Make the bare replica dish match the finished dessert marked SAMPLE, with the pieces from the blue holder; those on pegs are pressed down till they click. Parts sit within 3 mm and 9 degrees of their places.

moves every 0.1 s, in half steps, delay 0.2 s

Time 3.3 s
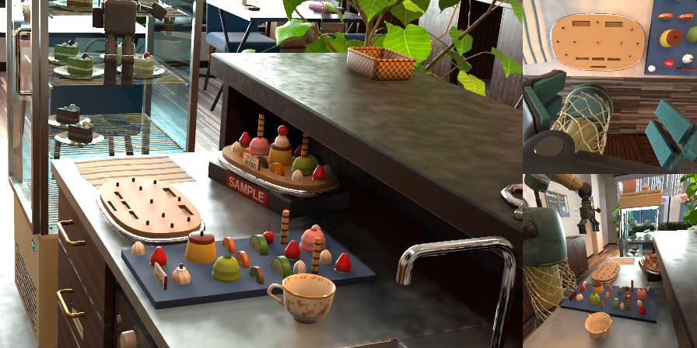C518 R442591642500600500514500401112e379477556

hold
B505500502
B518500506
B533500510
B542500513
R506504502 B543501514
B536500512
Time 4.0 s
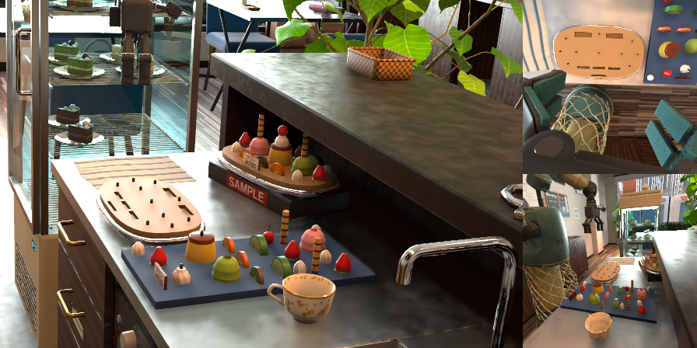C518 R455591648500600500517500401112e393477561

B521500506
hold
hold
hold
hold
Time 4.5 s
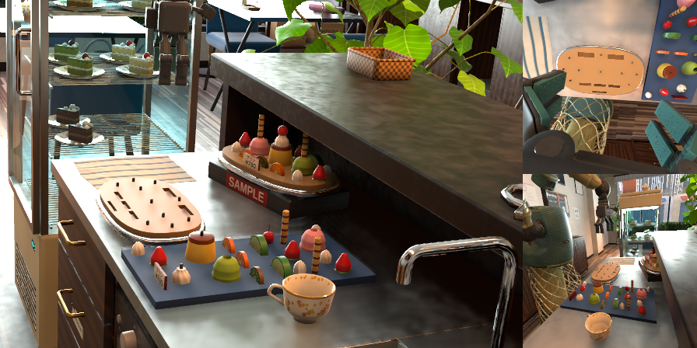C518 R463591653500600500519500402112e405477565

hold
hold
hold
hold
hold
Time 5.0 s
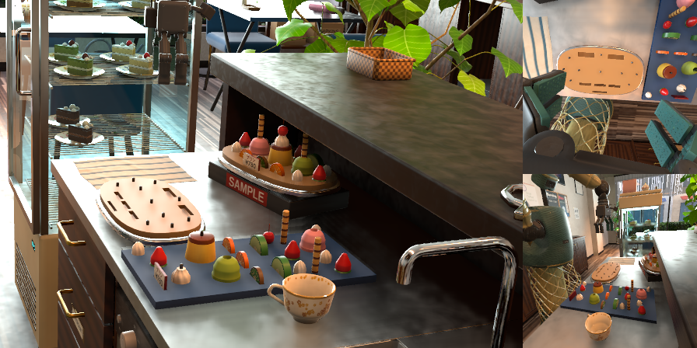C518 R464591654500600500519500402112e405477565

E491502
E467509
E436517
E412524
E406526
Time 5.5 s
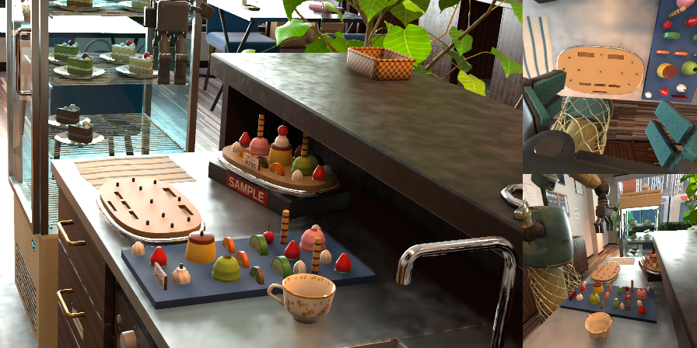C518 R464591654500600500519500402112e405477565

E421521
hold
hold
hold
hold
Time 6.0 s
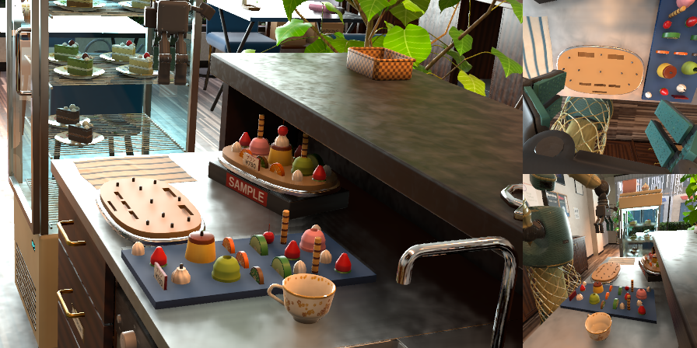C518 R464591653500600500519500402112e405477565

hold
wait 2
R502504488500498500500
R506510471
R513516448500496500500
R519524429500492500500e504518443
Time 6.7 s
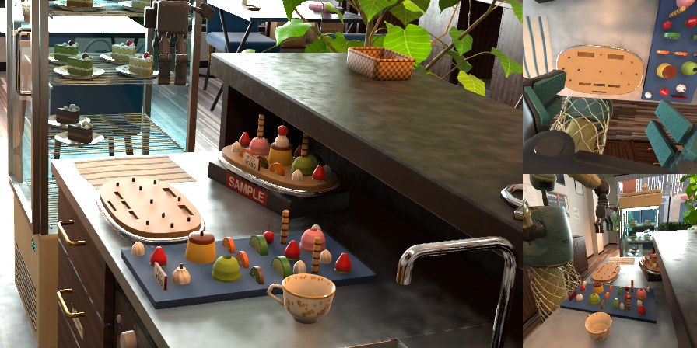C518 R464592652500600500520500402112e405478563

R521528416500492500500e505524431
R523532406500492500500e500526427
R523532404500490500500e498528428
R523532406500490500500e496530428
R523532404498490500500e494532430
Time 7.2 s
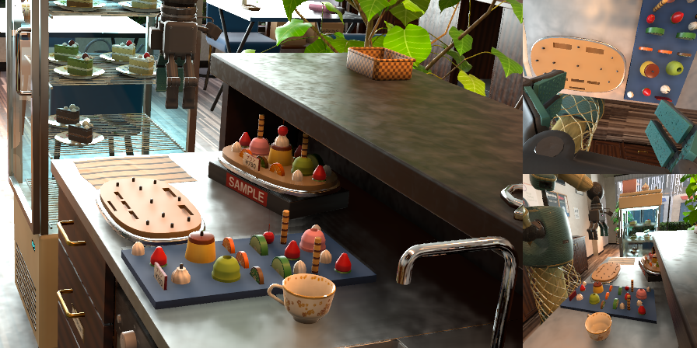C518 R469598632500600500526500403112e406483548

R523532404498490500500e493532432
R524530406500492498500e491532435
R524530410498492498500e490532439
R521528420498492498500
R518524437498494500500
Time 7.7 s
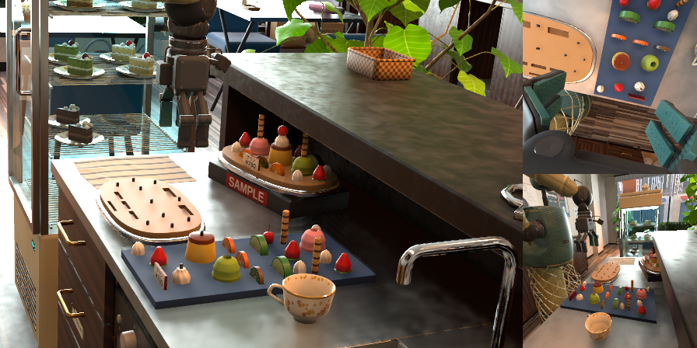C518 R476608603500600501536501407112e404494524

R510518458498496500500
R505514479
R501508492
hold
hold
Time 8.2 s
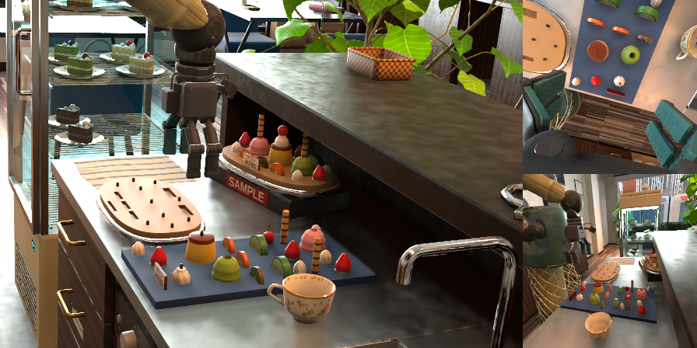C518 R480614590500600500540500408112e403498518

hold
hold
R500498502
R501498504
hold
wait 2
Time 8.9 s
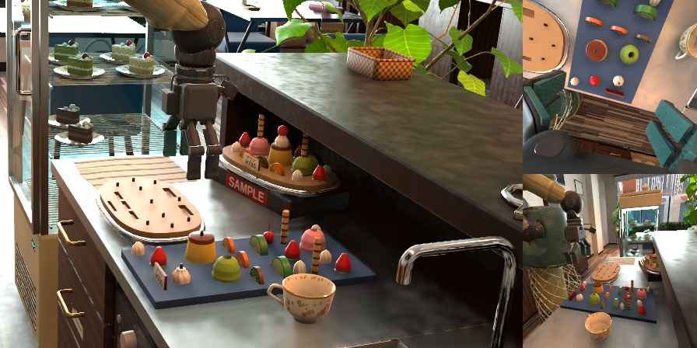C518 R480614590500600500540500408112e403498519

R494512503500498500500
R489528506500496500500e509510495
R481550509500494500500e518516498
R473568512500492500460e525516507
R468582515500490500460e530516514
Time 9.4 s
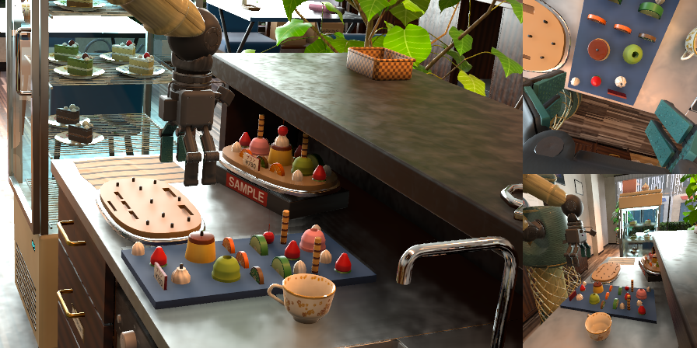C518 R477620591500600500542500409112e405500519

R466586515500490500460e537518517
R470578514500490500460e535518517
R475568511502492500469e531516518
R483550506502494500500e522514513
R490530503e515510508
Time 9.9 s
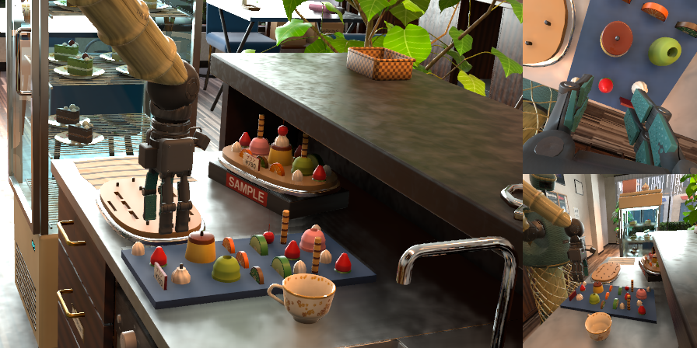C518 R470641595500600499550500413047e413504523

R496514503e508506503
Re502502500
hold
hold
R500516502
R500534502e522514511
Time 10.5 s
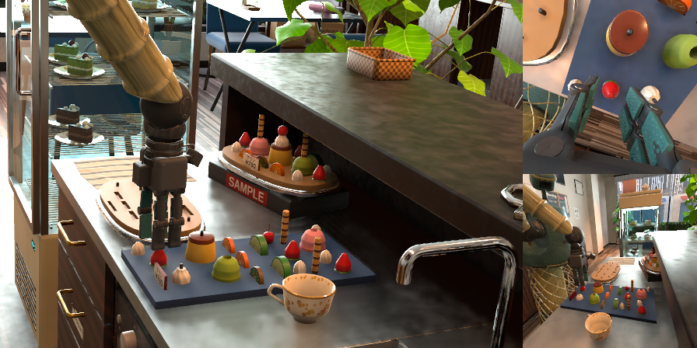C518 R468647595500600500552500414040e417506525

R500540502e524516511
R500534500e520514511
R498524500500498498500e513510508
R498514500
hold
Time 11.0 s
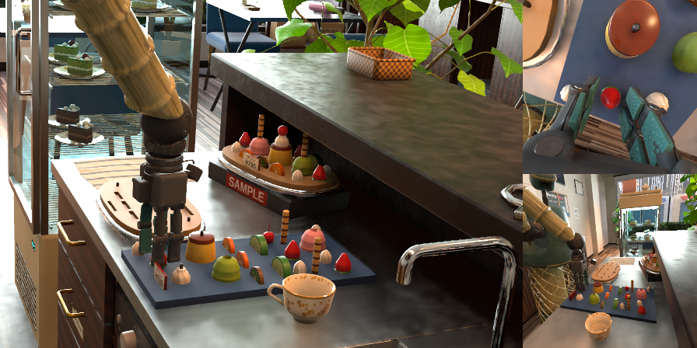C518 R468655595499600500552500414040e422509528

R500500500
R500498502500500500474
hold
R500500500
hold
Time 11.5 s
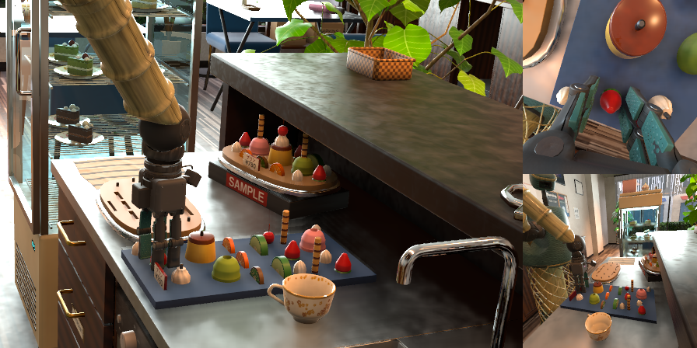C518 R468656595500600500552500415037e423510528

hold
hold
R500496500
R498484502
R499470506
R500456518
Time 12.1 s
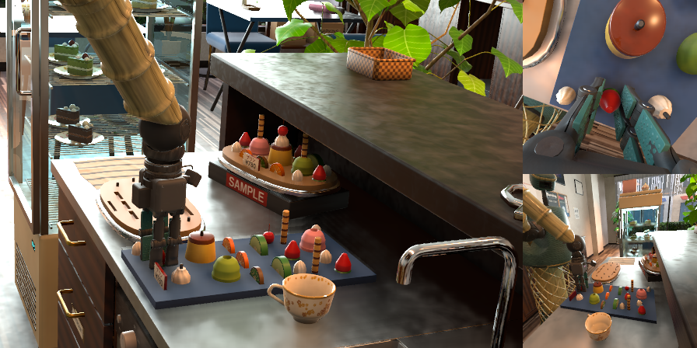C518 R469656595500600500552500415025e423510528

R503448536e487478508
R504458562e507482533
R505474582e524486559
R507490596e537492576
R507502598e539498579
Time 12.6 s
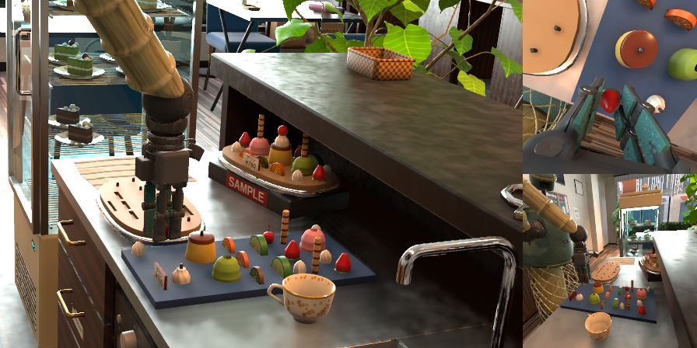C518 R469645606500600500552500415025e422504536

R506510586e536504574
R504516570e532508560
R502520544e524510539
R501520520e515510522
R501512506e507508507
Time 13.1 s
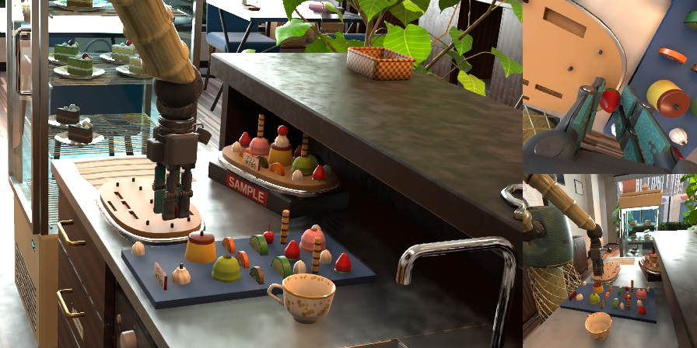C518 R471646627500600499552499415025e430504552

Re502502500
hold
hold
R500504500
R502506502500502500500
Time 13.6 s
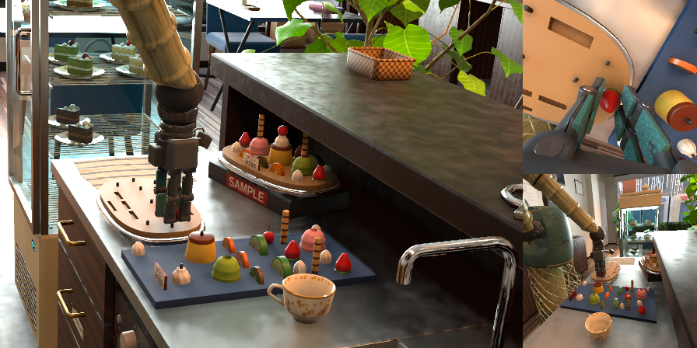C518 R471649630500600500552500415025e432506555

R502510502
R500512500
R500516500
R500524500
R500530500
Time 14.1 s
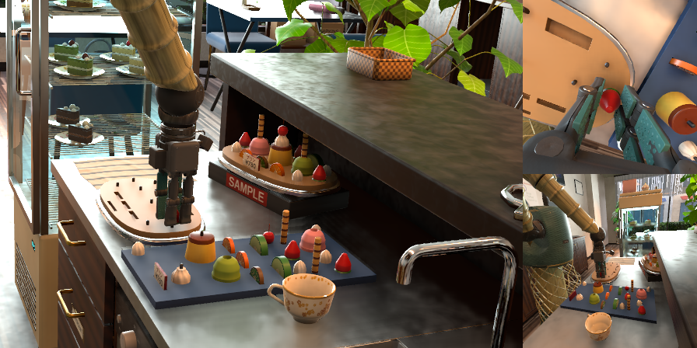C518 R471650630500600500552500414025e433506556

R500536500
hold
R497530496
R497516494
R495498497
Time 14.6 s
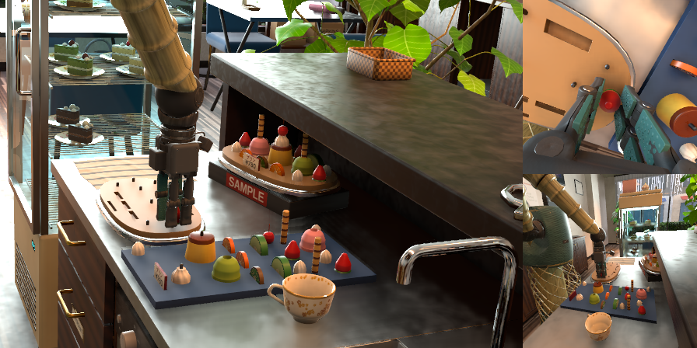C518 R472651630501600500552499414026e434506558

R495496497e499502492
R498496498e501502494
Re500500498
hold
hold
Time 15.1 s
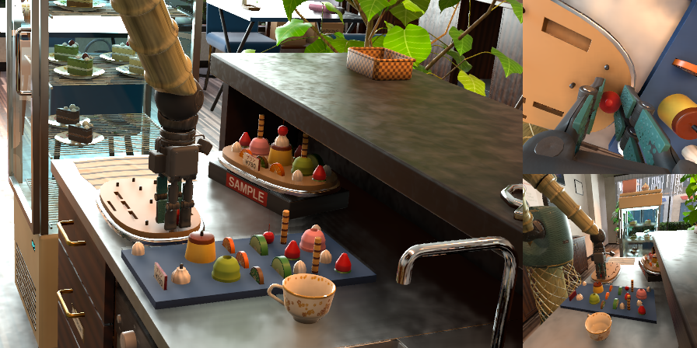C518 R471652630500600500552500414025e434507557

R498496498
R498492498
R500486498
R500482500
hold
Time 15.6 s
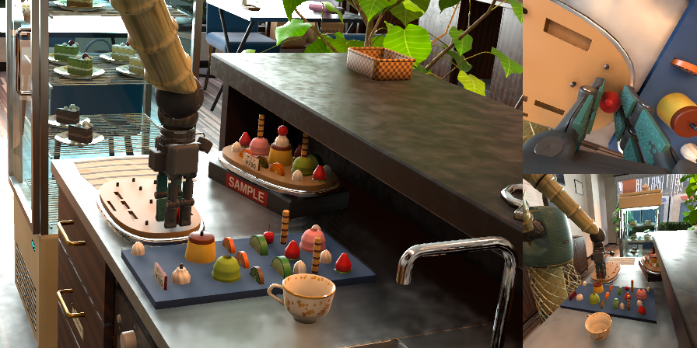C518 R471651630500600500552500414025e433506556

R500496502
hold
hold
R499494490
R498486474
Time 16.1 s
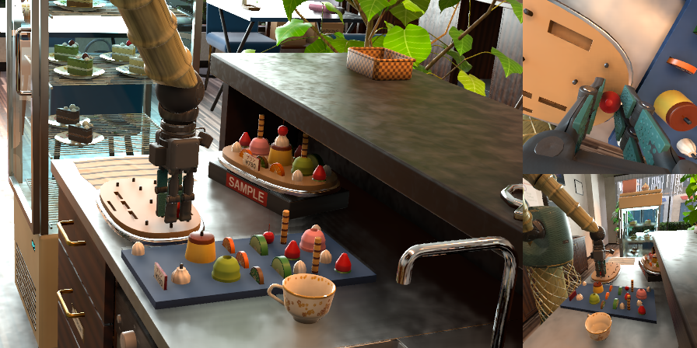C518 R471649630500600500551500414025e432505555

R497482450e477496449
R494484430e470498431
R495486416e463498422
R496490410498500500500e461500425
R495502420e469506436
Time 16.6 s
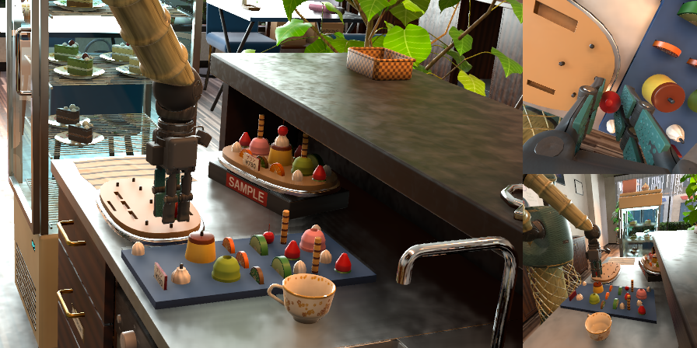C518 R471645619500600500551500414025e427504545

R495518434e482512456
R498536454e499516478
R498544472
R500540488
R499530496
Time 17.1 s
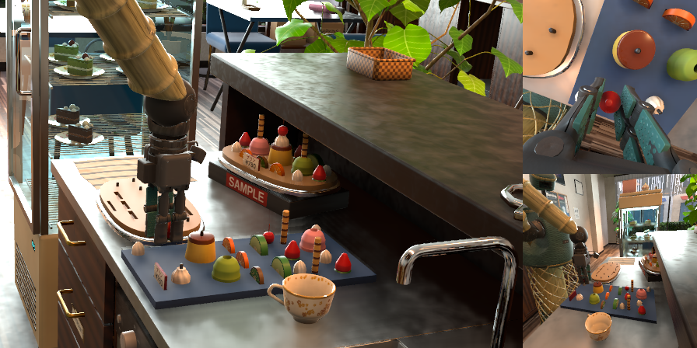C518 R470648599500600500552500414025e420507529

R498522500
R498516502
R500508502
R500502500500500500510
R500504500500500500509
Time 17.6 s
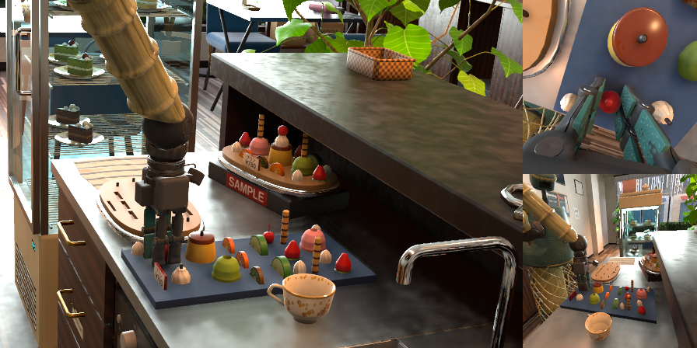C518 R469657598500600499552499414025e424510532

hold
hold
hold
R500498502
R500496502
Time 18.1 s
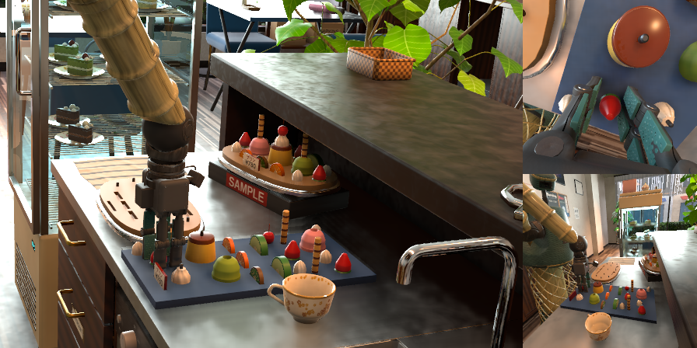C518 R469657598500600499552499414034e425510532

R500484500e490498487
R500472500
R498458500
R498450502
R500466502
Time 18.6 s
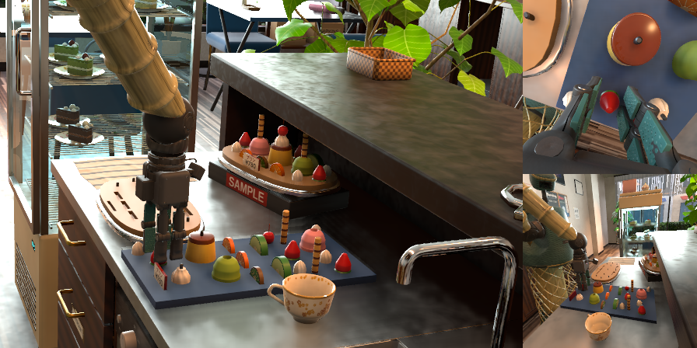C518 R470653597500600500551500414034e423509530

R500490500
hold
hold
hold
hold
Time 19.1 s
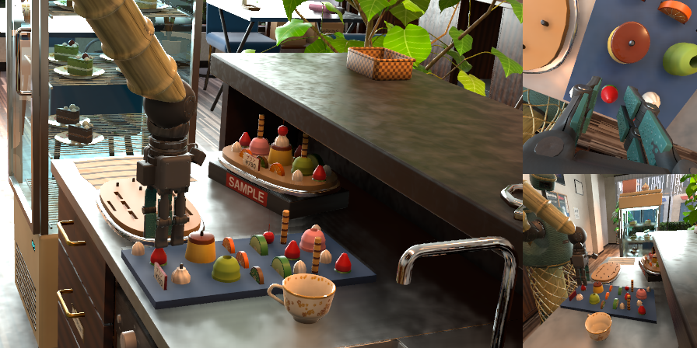C518 R470647598500600500552500414034e419506528

R498494500500496500500
R498490498500490500500e494504483
R495492497500484500500
R493498495500478500506
R495504497500480500500
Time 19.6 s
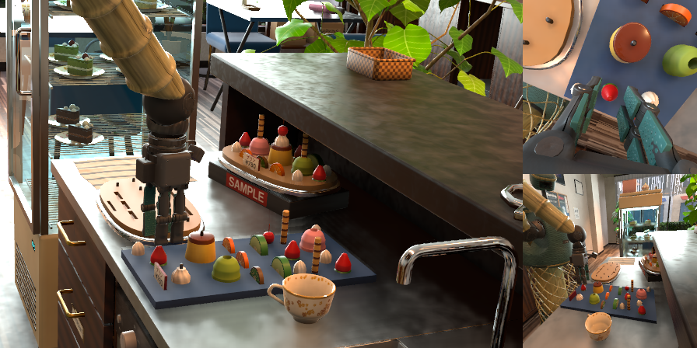C518 R469646597500600500556500417034e418506527

R496506499500488500500
hold
hold
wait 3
R500516500
R500534500
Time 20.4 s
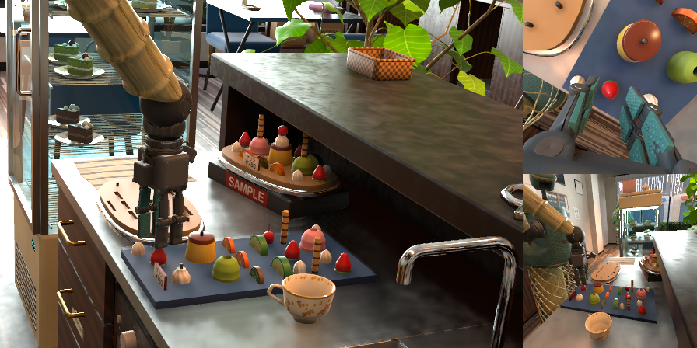C518 R468647596500600500565500424040e418508524

R500540500e521520509
R500536500
R498524500
R498514500
R498506502
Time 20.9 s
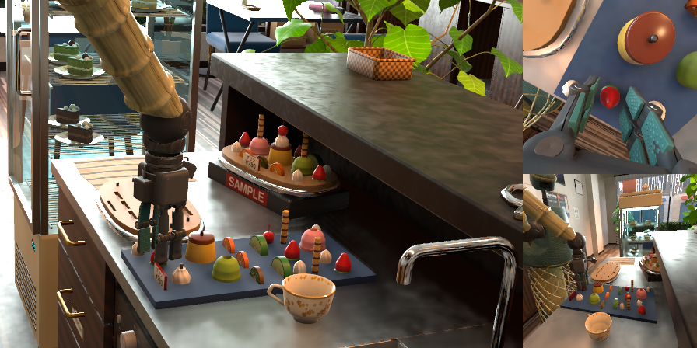C518 R468655596500600500565500424040e423511527

hold
R500500500
R500498500500500500474
hold
hold
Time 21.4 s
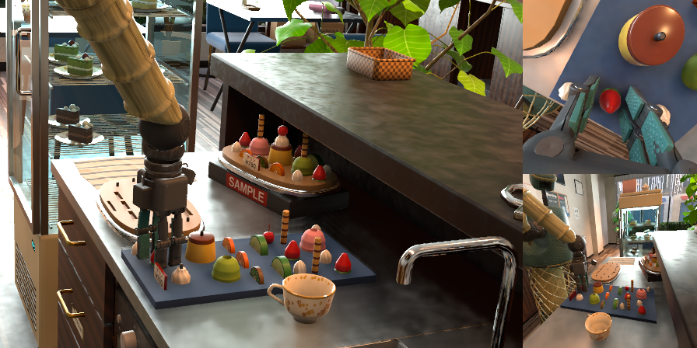C518 R468657596500600500565500424040e423512528

hold
hold
hold
R500496500
R500484502
R499470506
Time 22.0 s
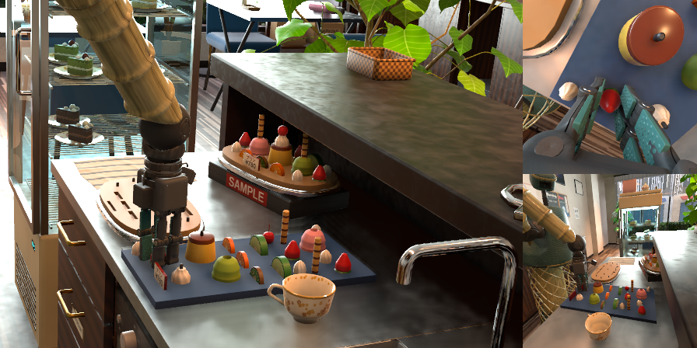C518 R468656596500600500565500424025e423512527

R500456516e483484496
R502450532e489482506
R504458558e504480532
R505472578e522484556
R506490592e536490572
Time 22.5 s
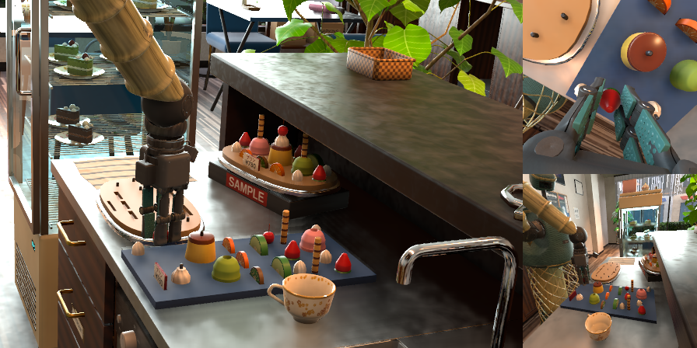C518 R469645604500600500565500424025e421507530

R507502596e541496579
R505512584e538504572
R503516566e530508556
R501518540
R501520520
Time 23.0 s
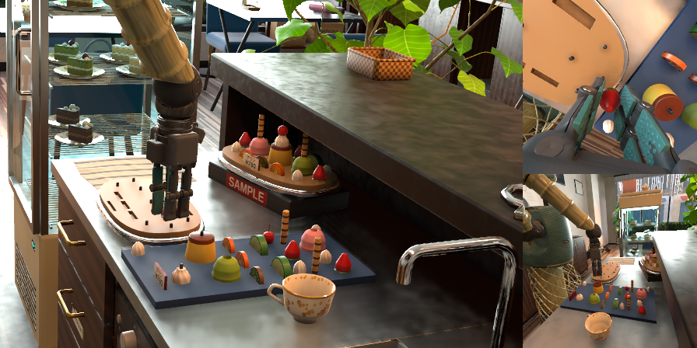C518 R470646627500600499565499424025e430506550

R501514506
hold
hold
hold
hold
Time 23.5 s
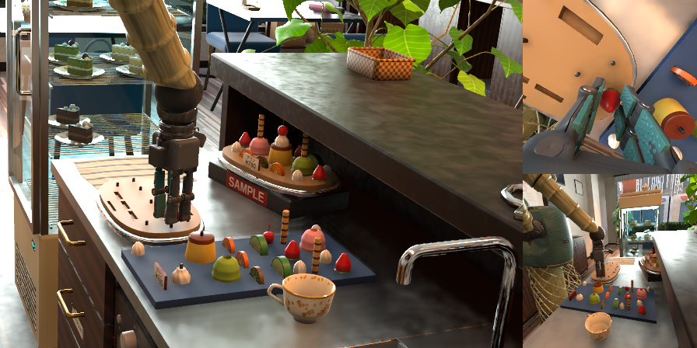C518 R471649629500600500565500424025e432507553

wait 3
R500504500
R500508500
R500510500
R500512500
R500516500
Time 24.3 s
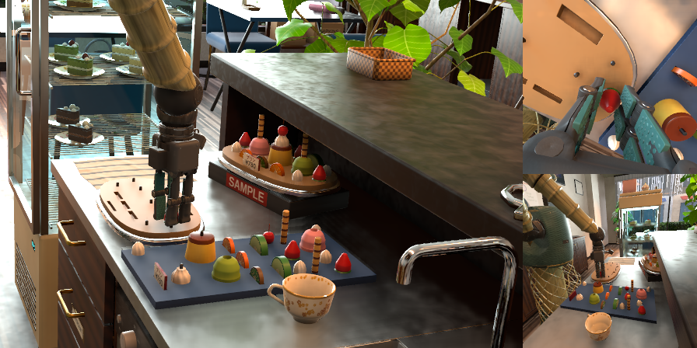C518 R471650629500600500565500424025e433508554

R500518502
R500516502
R500518500
R500520500
R500518500
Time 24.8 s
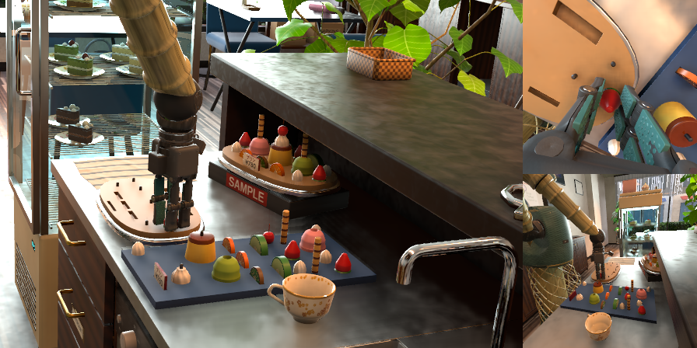C518 R471652629500600500565500424025e434508555

R500508500e504506497
R500498500
R500496500
hold
hold
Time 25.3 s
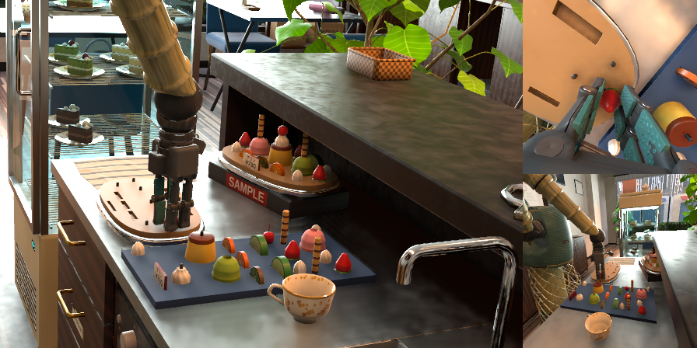C518 R471652629500600499565500424025e434509554

R500496500500498500515
hold
hold
hold
R500500502
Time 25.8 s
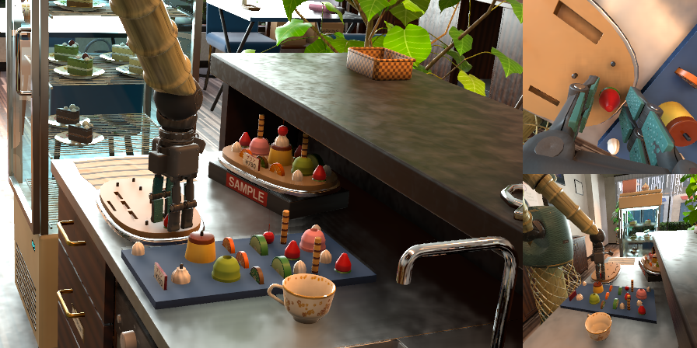C518 R471652629500600500566500425040e434508554

R500498502
R500490500
R500478500
R504464499
R514448496e478486475
R529444492e480492468
